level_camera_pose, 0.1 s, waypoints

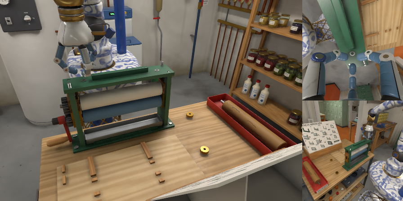R -195 257 537, 0 100 0, -39 0 -92, 24, tips 0 -20 133, 17 10 132, -17 10 132. Base. Camera 519, 1 54 84, 100 -2 0
R451564384500600500461500408024t500500500i500500500m500500500 B500500500

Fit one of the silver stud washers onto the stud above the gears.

R451571384500600500462500408024t500501499
